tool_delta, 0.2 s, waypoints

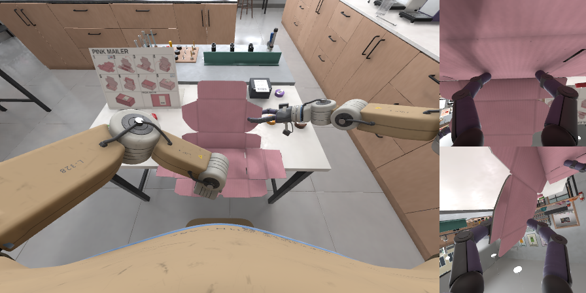R 143 438 447, -81 44 38, -53 -30 -79, 51, tips 0 -34 146, 0 33 146. L -33 578 315, 1 68 73, -100 0 2, 80, tips 0 49 146, 0 -47 146. Base. Head 0 56. Camera 595, 0 83 56, 100 0 0

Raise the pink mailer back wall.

R510532478490501471497t500504500i500501501 L505501504500502500501t500498501i500498501 B500500500 E500500
